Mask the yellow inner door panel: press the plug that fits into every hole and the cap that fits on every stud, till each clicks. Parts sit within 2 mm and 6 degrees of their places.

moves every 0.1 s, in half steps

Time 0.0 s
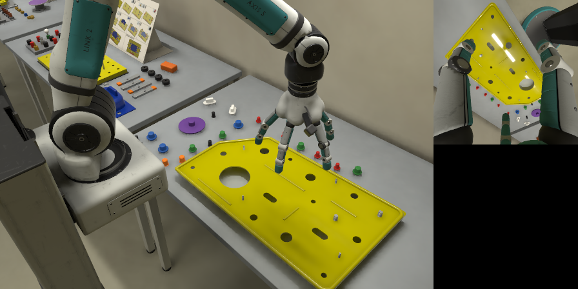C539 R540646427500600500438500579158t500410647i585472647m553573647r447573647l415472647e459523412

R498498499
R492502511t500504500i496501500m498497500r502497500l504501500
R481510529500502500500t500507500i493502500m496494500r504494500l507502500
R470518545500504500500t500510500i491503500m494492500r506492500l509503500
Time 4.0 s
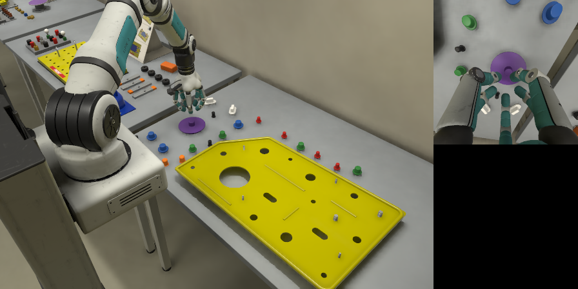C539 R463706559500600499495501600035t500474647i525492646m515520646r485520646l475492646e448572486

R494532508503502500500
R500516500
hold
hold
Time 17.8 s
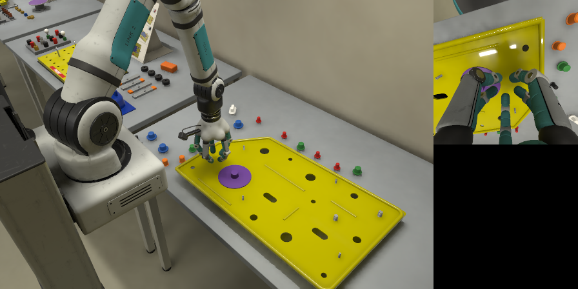C539 R487704487501600500543500591033t500476646i523493646m515520646r485520646l477492645e467546459

R416500563502494501500
R415500561502494501500l499500501
R412500562502494501500
R414502563502494501500
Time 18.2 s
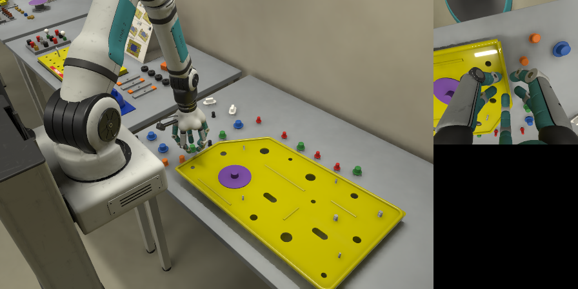C539 R469704502501600500538500592035t500474646i524492647m515521646r485520646l475492646e454547467

R415502561502496501500
R415504561502496501500
R415508561502494501500
R422514559
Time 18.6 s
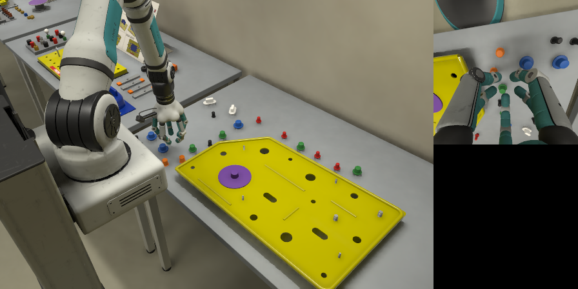C539 R448706518501600500534500594035t500474646i524492647m515521646r485520646l475492647e442550474

R430516551502496501500
R448512536
R466506522
R484502508
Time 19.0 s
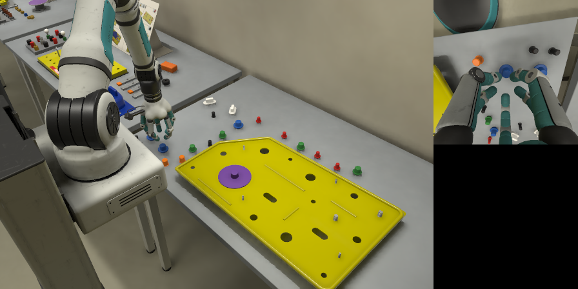C539 R438709525501600500533500594035t500474646i524492647m515521646r485520646l475492647e435555478

hold
hold
R501516496
R501536496
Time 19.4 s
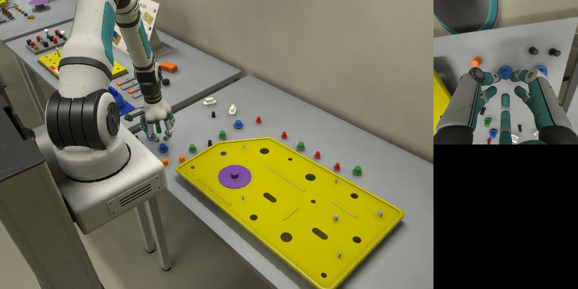C539 R438712525500600500533500594035t500474646i524492647m515521646r485520646l475492647e435556479

R501552498
R501556498500500500500t500501500i498501500m500499500r501500500l502500500
R501546496t500504500i495502500m498497500r503497500l505501500
R500528497
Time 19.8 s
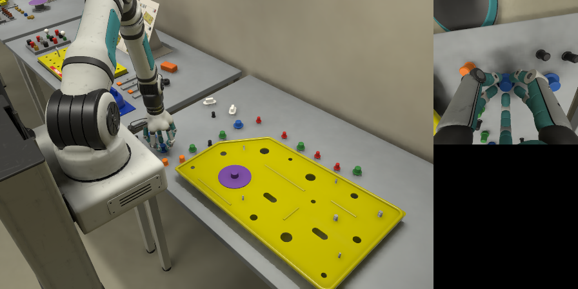C539 R438723525500600500533500594031t500477646i522493647m514519646r486519646l478493647e435565484

R500512497t500504500i495502500m497497500r502497500l505502500
Rt500504500i495502500m497497500r502497500l505502500
Rt500504500i496501500m497496500r502497500l505502500
Rt500502500i498500499m499498500r500500501l502501499
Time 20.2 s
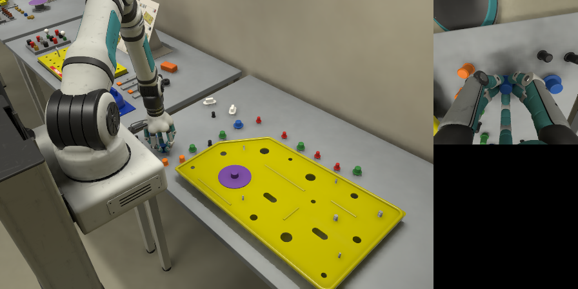C539 R438723525500600500533500594023t500481646i519494648m511516647r488516647l480494648e435567485

Rt500503498i492502495m497495497r503495497l508503495
R500490497t500503498i490503495m496494496r504494496l509503495
R500470497t500503498
R502444494t500504498r504495497
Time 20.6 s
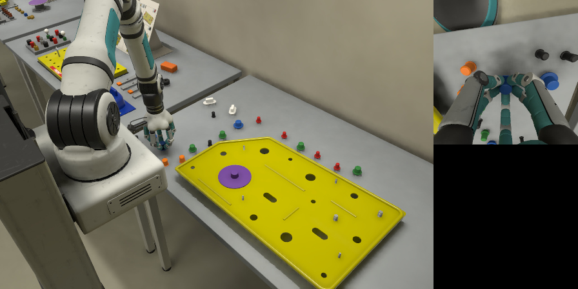C539 R438721525500600500533500594021t500482646i517495646m511515646r489515646l482494646e435565484

R506416489500504500500i492503496m496494496r505494496l508503496
R521410475500508500500t500505497i491503495m495493496l510503495
R541424451500512500500t500506497i490503494m495492495r506493495l511504494
R557450433500512500500t500507496i489504493m494491494r507492494
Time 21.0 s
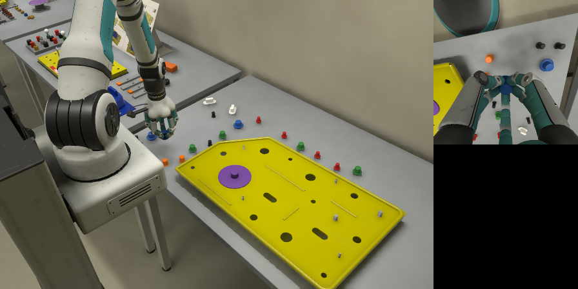C539 R444702518500600501539499592020t500483645i516495646m510515645r489515645l483494646e437550474

R567474423500514500500t500507496i488504493m493490494r507491494l513504493
R572490419497516500500t500508495i487504492m493490493r508490493l514505492
R573498417497516500500i486504492m492489493r509489493l515505492
R572500416500516500500t500509495i485505491m491488492r509488492l516505491
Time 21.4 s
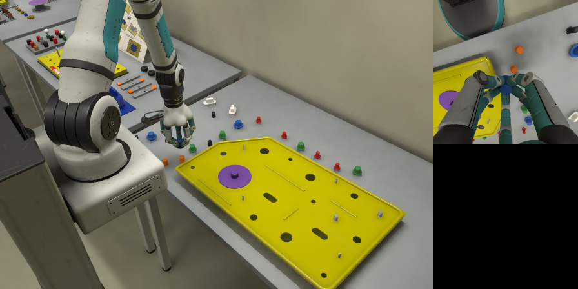C539 R460701501499600500550500587019t500483645i516495645m510514645r489515645l483495646e447543466

R572500416501518498500
R571498418500518497500t500511494i482505489m490486490r511486490l518506489
R571498418498518499500m490485489l519507488
R572498416498518499500t500512494i480506488m489484489r512485489l520507488
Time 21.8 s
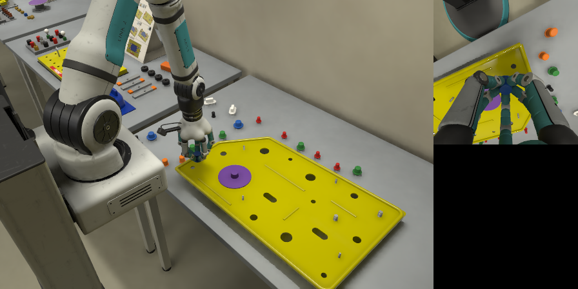C539 R476701483500600500561500579019t500483645i516495645m510514645r489514645l483495646e459541458

R573498417498520499500t500513493i479507487m488484488r512484488l521507487
R573498417500520500500
R572500416500518500500
R572500416498518499500
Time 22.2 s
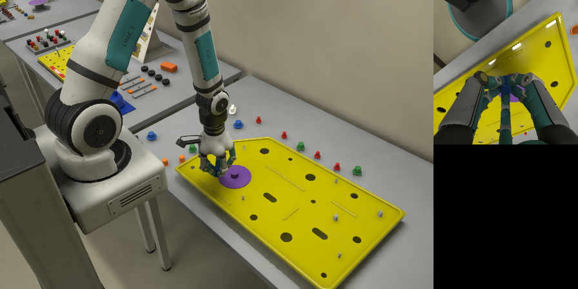C539 R492701465499600501572500570018t500483645i516495645m510514645r489514645l483495646e471540447

R572500416498520499500
R573500417498520499500
R573500417498518499500
R573498417498516499500
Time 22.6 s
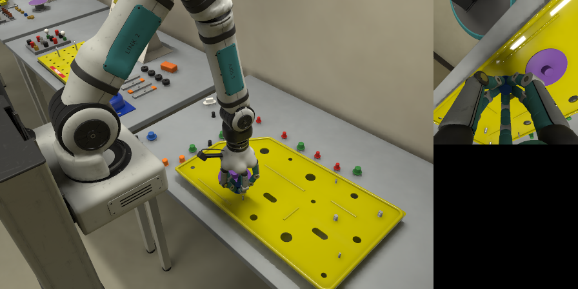C539 R507701448499600500581500559018t500483645i516495645m510514645r489514645l483495646e481540435

R573498417500516497500
R573500417500516497500
R573500417498516499500
R574498420498514499500
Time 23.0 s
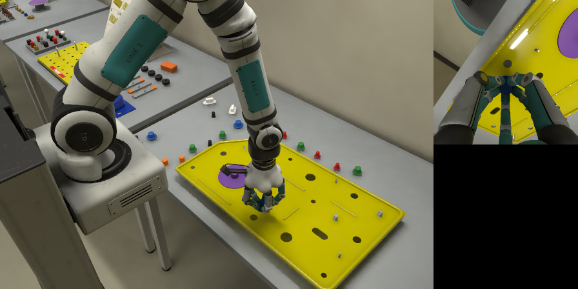C539 R523701430500600501588500548018t500483645i516495645m510514645r489514645l483495646e488542422

R570498422498512499500
R561498431500510500500
R548500446500508500500
R531500465498506499500
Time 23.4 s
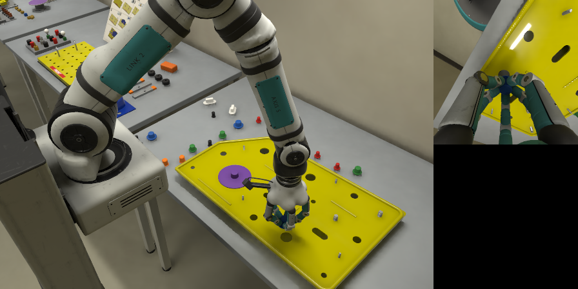C539 R535701416500600501591500542018t500483645i516495645m510514645r489514645l483495646e493545412

R513498485i479506487m489483488r513485488l521508487
hold
hold
hold
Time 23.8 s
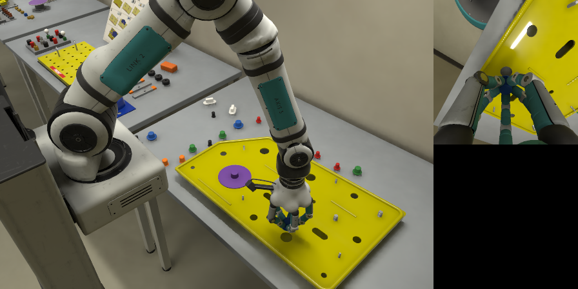C539 R536701415500600500591500542018t500483645i516495645m510514645r490514645l483495646e494546412

Rt500509495i485504491m492488492r509489492l515506491
Rt500508496i486504492m493489493r509490493l514505492
R496500502
hold
hold
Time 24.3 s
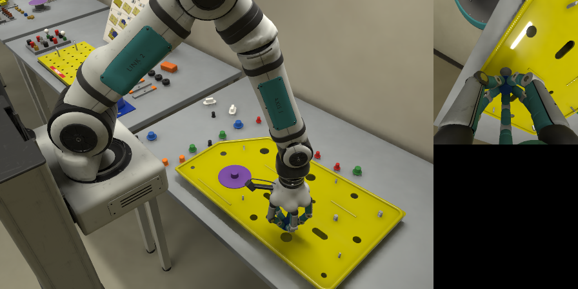C539 R536701416500600500591500542019t500483645i516495646m510514645r490515645l483495646e494546412

hold
R498520499
R500540500
R500544500
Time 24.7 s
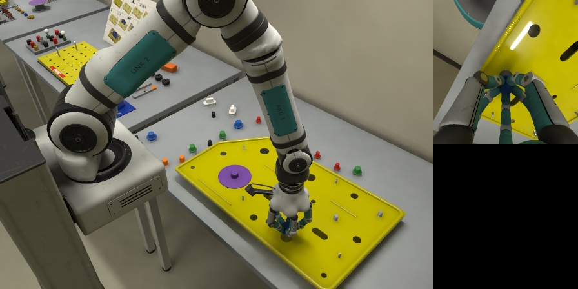C539 R536707416500600500591500542019t500483645i516495646m510514645r490515645l483495646e497549412

R498538499
R497528498
R498520499
R500516500
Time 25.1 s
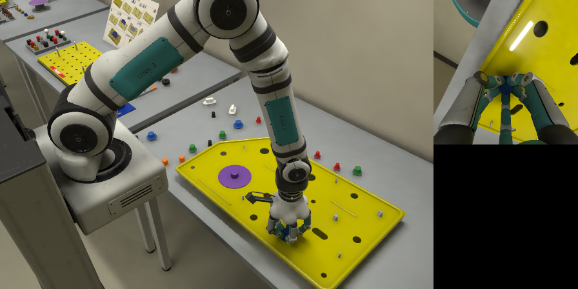C539 R536713416500600500591500542019t500483645i516495646m510514645r490515645l483495646e501554412

R497516500
R498518499
R498520499t500510494i484505491m491488492r509489492l515505491
R497520500t500511494i482506489m489486490r510486490l518506489
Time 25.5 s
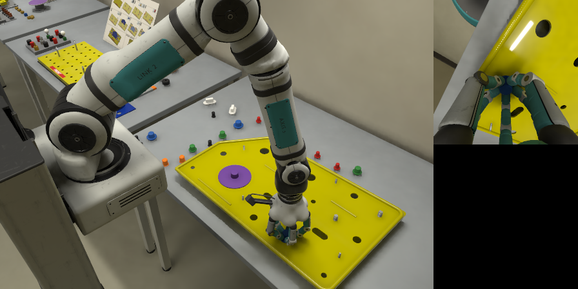C539 R536715416501600500591500542019t500483645i516495645m510514645r490515645l483495645e502556413

Rt500512493i480507487m488484488r511484488l520506487
Rt500513493i479507487r512483488l521507487
hold
R498518499t500510495i484505491m491487491r509487491l516505491
R498510499t500503498i494502497m497495497r503495497l506502497
R498502499t500499500i501500500m500501500r500501500l499500500
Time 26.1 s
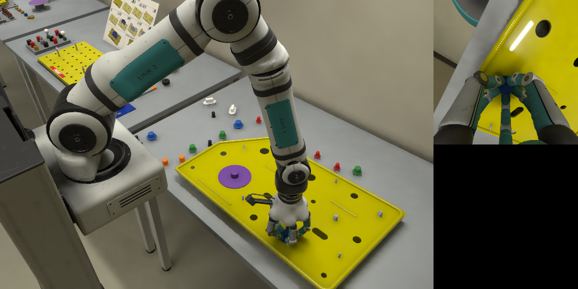C539 R536715416500600500591500542019t500483645i516495645m510514645r489515645l483495645e502556413

R498498499
R497494500
R497478500
R494458505500498500500t500498500i501500500m501501500r499501500l499500500
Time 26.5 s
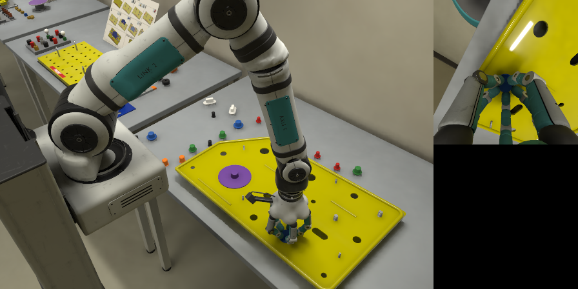C539 R536712416500600500591500542022t500482645i517495645m511515645r489516645l482494645e501555413

R473448527500494500500t500496500i503499500m502503500r498503500l497499500
R450452555500492500500t500495500i505498500m503504500r497503500l496498500
R434472573500490500500t500496501i505498501m503504501r497503501l496498501
R428492581500488500500t500497501i504498501l497499501
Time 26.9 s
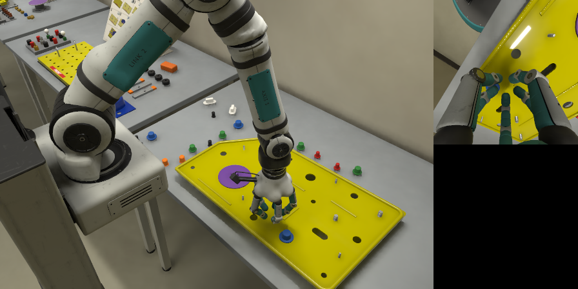C539 R525704429500600500588500548031t500476645i522493646m514519645r486519646l478493646e492546419

R425500584500488500500t500498501i503499501m502502501r498502501l497499501
R425500581502488501500t500498501
R425500581502486501500
R425500581502484501500
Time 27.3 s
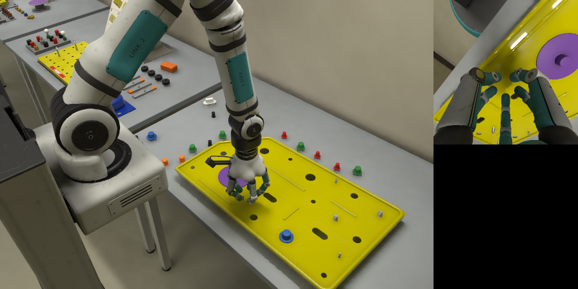C539 R509704447500600500583500556035t500474647i524492646m515521646r485521646l475492646e486543433

R425500581502484501500
R427500583502484501500
R427498583502484501500
R427498583502484501500
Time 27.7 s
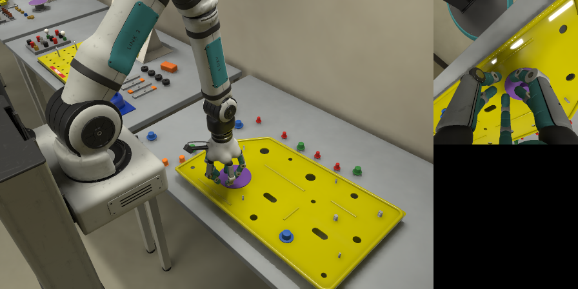C539 R493704466500600500575500566035t500474647i524492646m515521646r485521646l475492646e476543447

R427500583502484501500
R427500583502484501500
R427500583502484501500
R427500583502482501500
